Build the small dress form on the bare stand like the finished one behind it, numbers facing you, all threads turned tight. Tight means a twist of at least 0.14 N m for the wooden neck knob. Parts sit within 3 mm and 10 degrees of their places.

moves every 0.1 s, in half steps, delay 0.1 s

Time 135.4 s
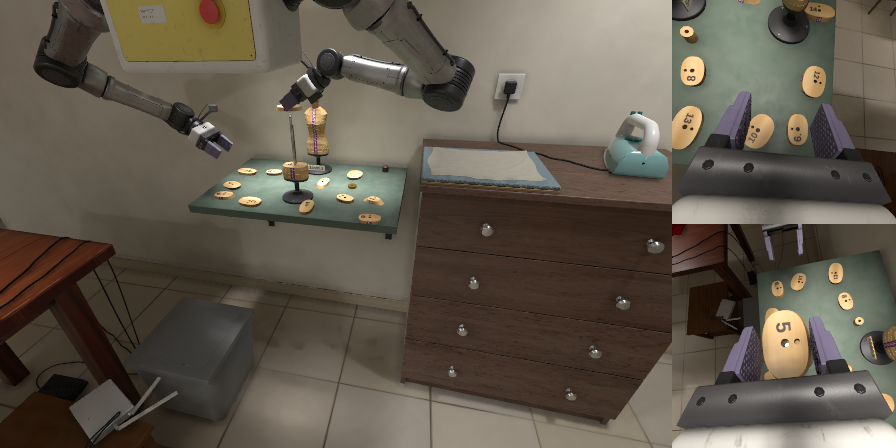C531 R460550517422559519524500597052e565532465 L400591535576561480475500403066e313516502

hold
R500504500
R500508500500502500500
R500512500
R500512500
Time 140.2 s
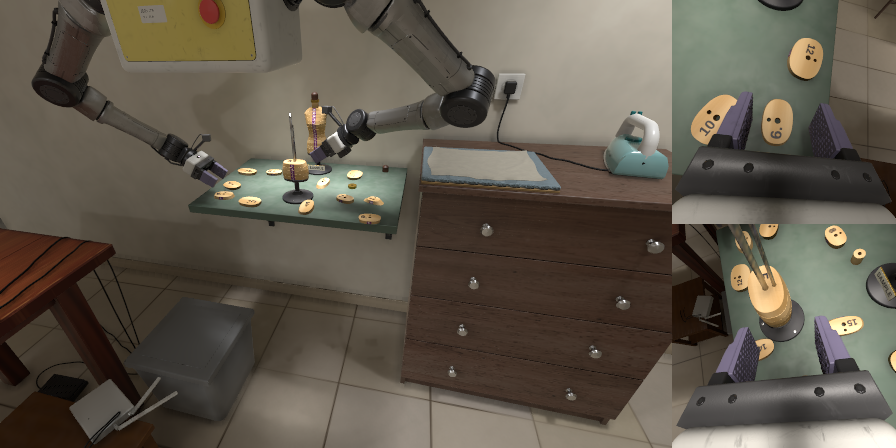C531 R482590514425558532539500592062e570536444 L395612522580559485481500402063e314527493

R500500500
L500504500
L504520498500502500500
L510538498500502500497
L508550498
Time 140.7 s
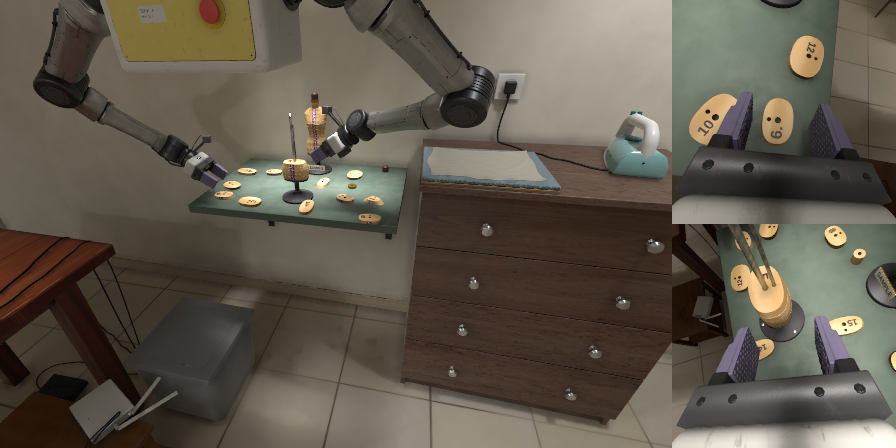C531 R482590514425557532540500592062e570536444 L395614522579559484480500402063e315528493

L504552500
R500500500 L500540500
L500524500
L498512500
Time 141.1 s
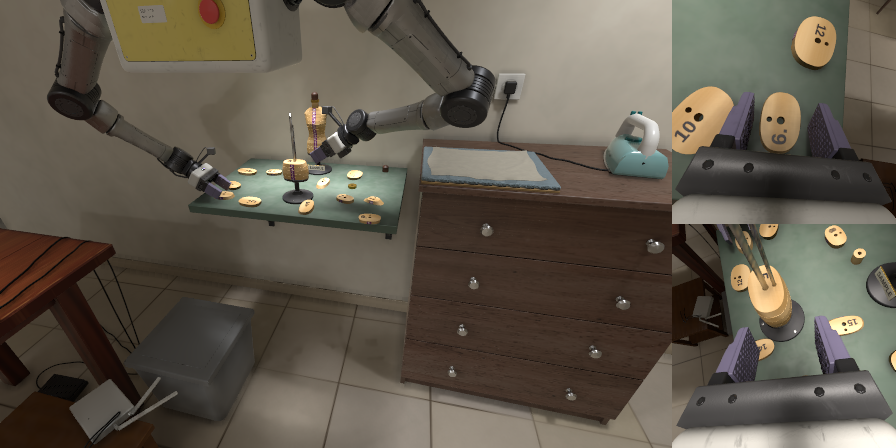C531 R482590514425558532539500592062e570536444 L396624522580558484480500402060e321536492

hold
hold
L498502500500500502497
hold
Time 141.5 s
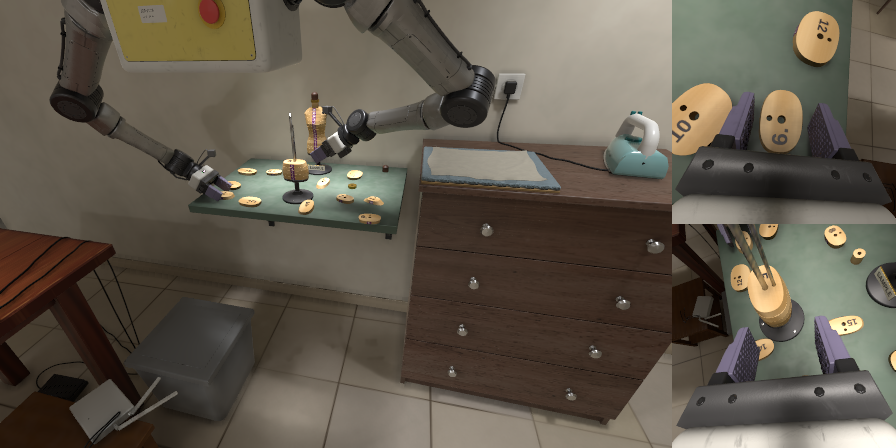C531 R482590514425558532539500592062e570535444 L396625522580558484480500402060e322537492

hold
L498502500500500500500
L498502502500500500497
hold
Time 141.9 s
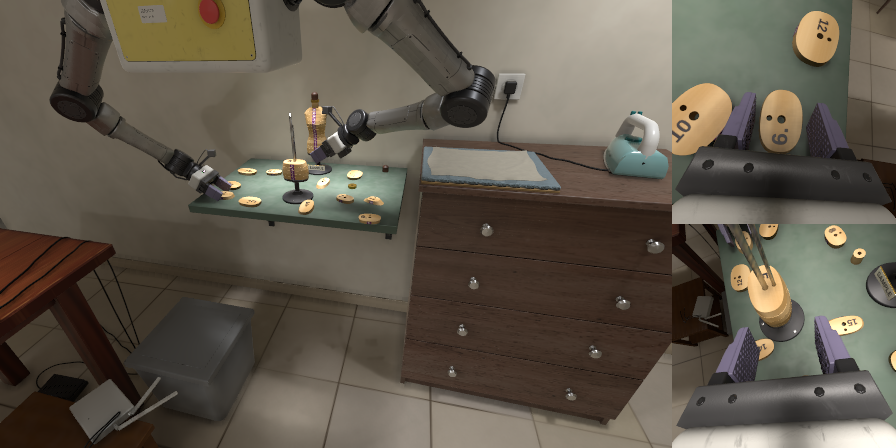C531 R482590514425558532539500592062e570535444 L396625522580558484480500402055e322536492

L500502500500500502497
hold
L500502500500500500497
hold
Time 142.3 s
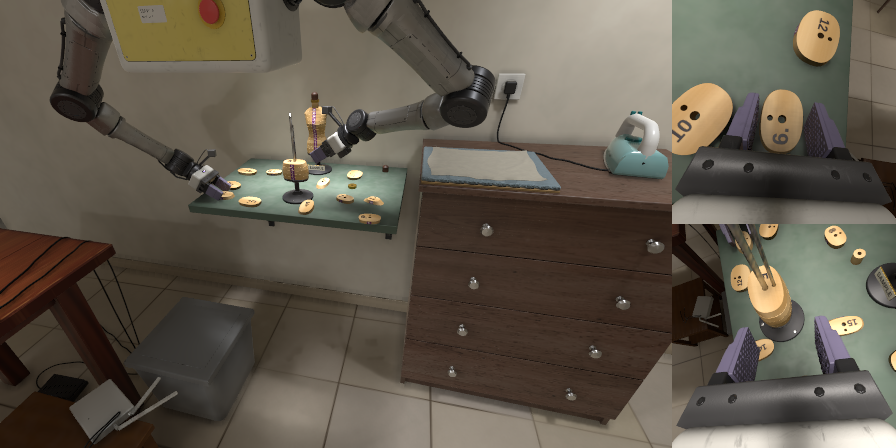C531 R482590514425557532539500592062e570536444 L396625522579559484480500402049e322536492

L500502500500500500497
hold
hold
hold
L502478498e486480508
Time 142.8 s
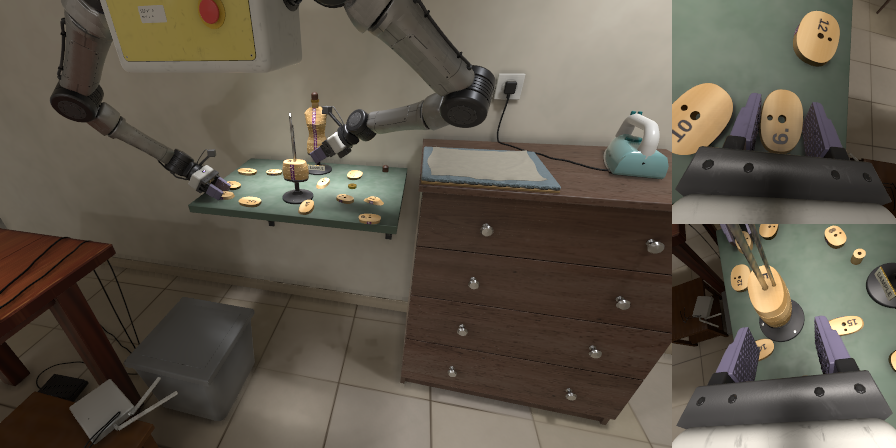C531 R482590514425557532539500592062e570535444 L396625522580558484480500402047e322537492

L504452494500500500497
L508428492
L512412488
L516402484
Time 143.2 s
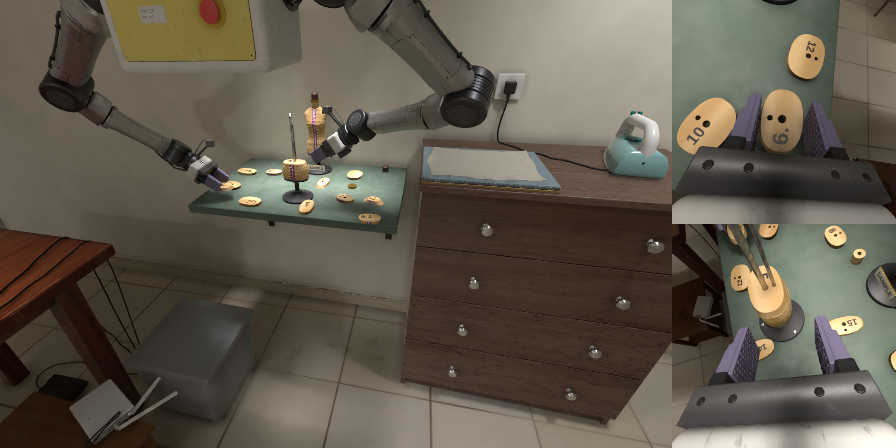C531 R482590514425557532539500592062e570536444 L398614521579559484480500402047e317530493

L518402482
L522402478
L524402476
L524402474
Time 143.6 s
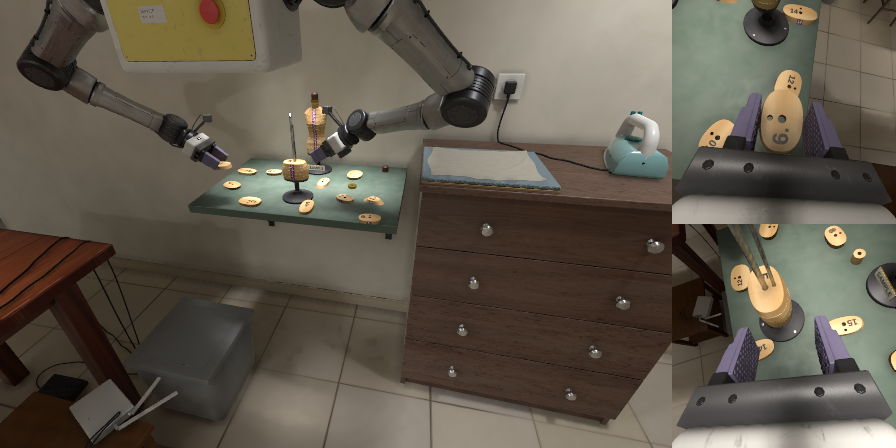C531 R482590514425557532539500592062e570536444 L402592516579559484480500402047e309516495

L526406468500502500500
L534414458
L544426450
L560446450498502498500e510500522
